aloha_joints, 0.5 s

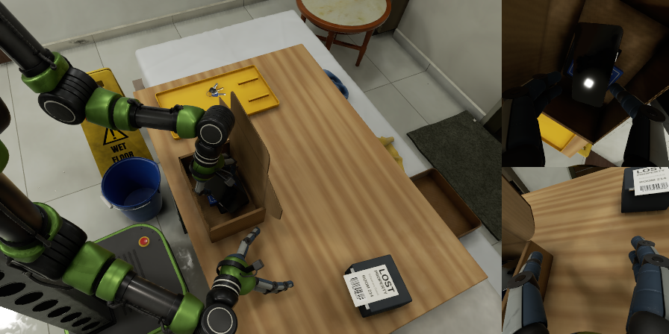R joints 50 -13 91 71 -95 16, 450 -345 924, 84 11 -53, 2 -99 -17, 126, tips 0 -75 146, 12 74 147, -12 74 147. L joints -40 13 82 21 -107 62, 437 -84 914, 27 8 -96, -91 -30 -29, 71, tips 0 46 146, 12 -43 147, -12 -43 147. Torso joints 768. Base. Camera 252 -547 1775, 28 45 -85, 88 -47 4
[-0.699, 0.234, 1.432, 0.361, -1.866, 1.081, 0.57, 0.000, 0.046, 0.146, 0.012, -0.043, 0.147, -0.012, -0.043, 0.147, 0.873, -0.218, 1.592, 1.242, -1.654, 0.283, 1.00, 0.000, -0.075, 0.146, 0.012, 0.074, 0.147, -0.012, 0.074, 0.147, 0.768, 0.000, 0.000, 0.000]

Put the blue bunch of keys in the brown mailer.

[-0.400, -0.052, 1.883, 0.446, -1.804, 1.247, 0.39, 0.000, 0.034, 0.146, 0.012, -0.032, 0.147, -0.012, -0.031, 0.147, 0.872, -0.218, 1.592, 1.242, -1.653, 0.283, 1.00, 0.000, -0.075, 0.146, 0.012, 0.074, 0.147, -0.012, 0.074, 0.147, 0.768, 0.000, 0.000, 0.000]
